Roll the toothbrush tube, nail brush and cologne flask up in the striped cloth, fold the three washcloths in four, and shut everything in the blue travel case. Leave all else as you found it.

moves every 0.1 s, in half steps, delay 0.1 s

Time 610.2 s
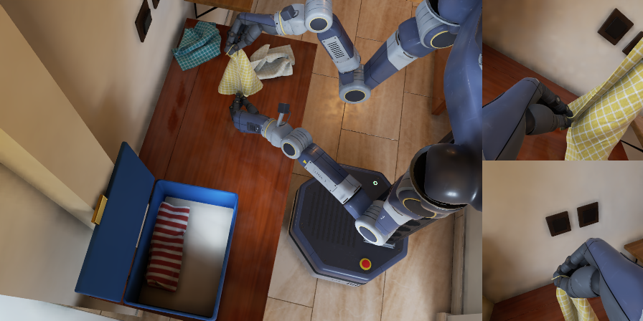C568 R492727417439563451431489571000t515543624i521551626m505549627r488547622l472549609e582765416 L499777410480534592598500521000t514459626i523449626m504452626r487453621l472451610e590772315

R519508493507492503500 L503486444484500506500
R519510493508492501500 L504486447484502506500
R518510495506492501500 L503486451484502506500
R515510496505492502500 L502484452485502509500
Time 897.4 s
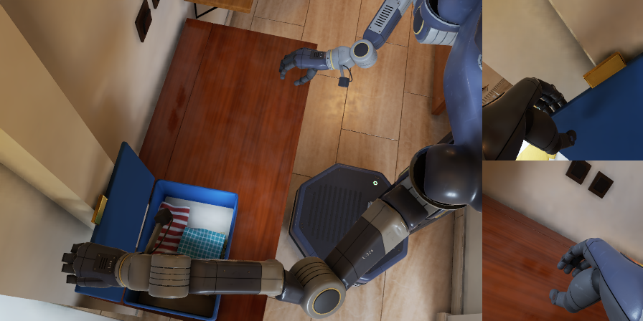C568 R538784432457590493412460527035t515522624i521571625m504572625r487572622l472574609e624718489 L424720281463593507591537483040t515481624i521426625m504426625r488425622l472423610e536716268

L504508500
L504508502
L504510502
L504508502
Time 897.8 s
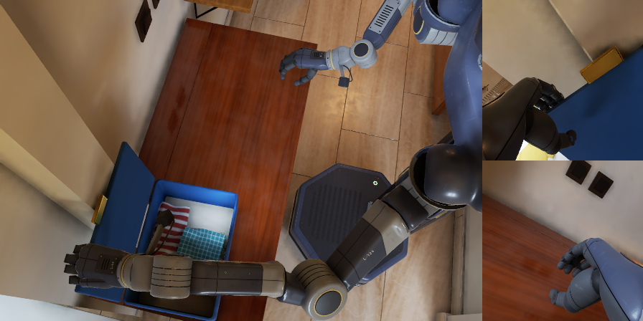C568 R538784432457590493412460527035t515522624i521571625m504572625r487572622l472574609e624718489 L424722281463593507591537483040t515481624i521426625m504426625r488425622l472423610e537717268

hold
L503500499l501501500
hold
Ll501501499
L509498500
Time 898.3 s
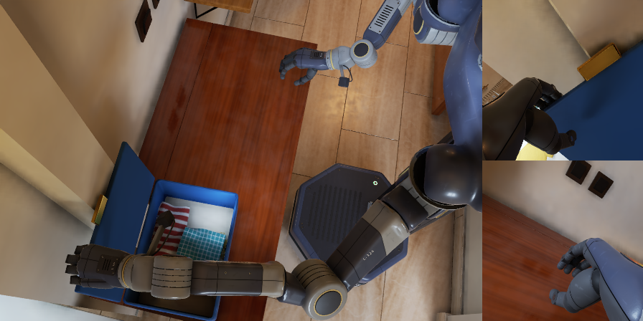C568 R538784432457590493412460527035t515522624i521571625m504572625r487572622l472574609e624718489 L424723281463593507591537483041t515481624i521426625m504426625r488425622l473423609e537718268

L516496499
L523494497l500501500
L524494496
L524496496501500503500
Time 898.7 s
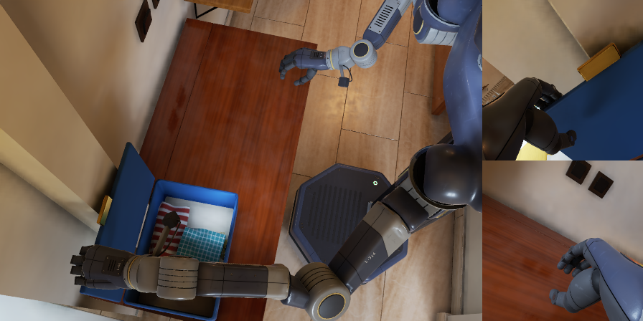C568 R538784432457590493412460527035t515522624i521571625m504572625r487572622l472574609e624718489 L427723281463593507591537483041t515481624i521426625m504426625r488425622l473423609e539719266

L527496495
L527494493501500503500
L529496494500500504500l499501501
L531498494500500504500
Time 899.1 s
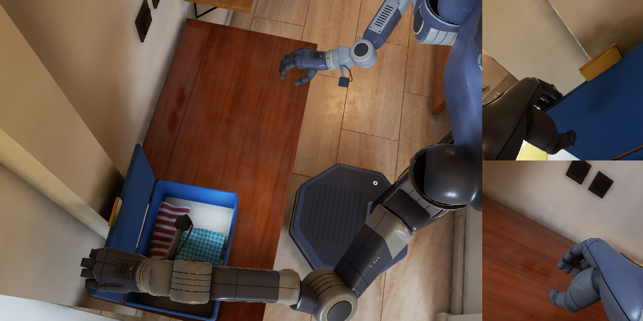C568 R538784432457590493412460527035t515522624i521571625m504572625r487572622l472574609e624718489 L433722280461592507590539483041t515481624i521426625m504426625r488425622l473423609e543722264

L531498494500500504500
L531500494502500505500e525518487
L534502493504500506500
L529502494502500505500l500499500
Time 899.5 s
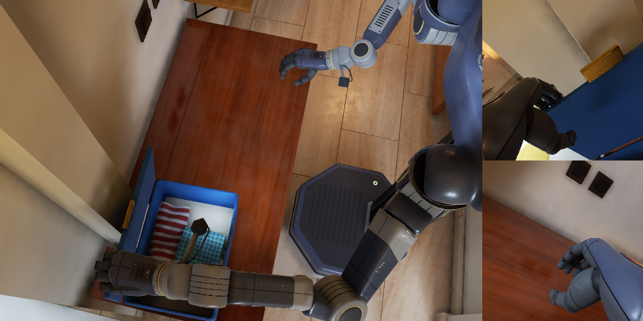C568 R538784432457590493412460527035t515522624i521571625m504572625r487572622l472574609e624718489 L439723278458590508589543484041t515481624i521426625m504426625r488425622l472424610e549727261

hold
L504498500499500502500
hold
hold
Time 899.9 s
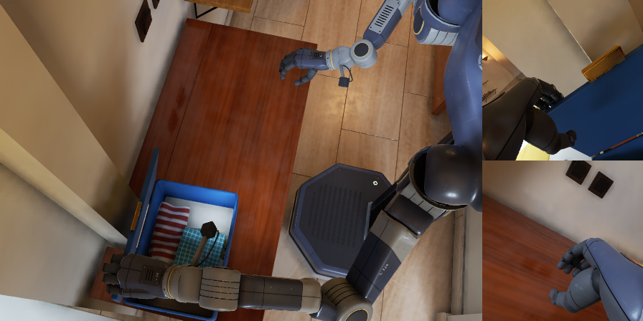C568 R538784432457590493412460527035t515522624i521571625m504572625r487572622l472574609e624718489 L442723278456589508588545484041t515481624i521426625m504426625r488425622l472423610e552730260

L516502499501500503500
L531504494501500507500
L540508490501500512500
L542510490503500512500
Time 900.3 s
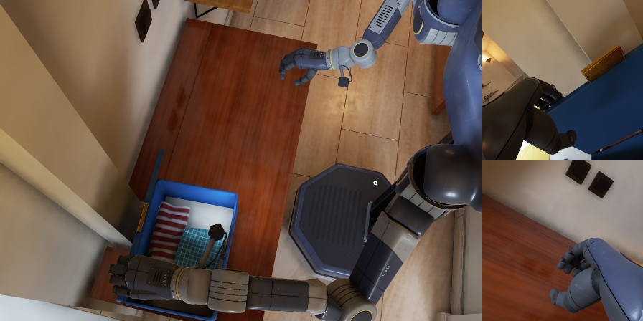C568 R538784432457590493412460527035t515522624i521571625m504572625r487572622l472574609e624718489 L445724277452587508586548484041t515481624i521426625m504426625r488425622l472423610e555733260

L544514491503500512500
L546516490502500514500
L549520489502502514500e554546516
L548522491503502512500e554544520
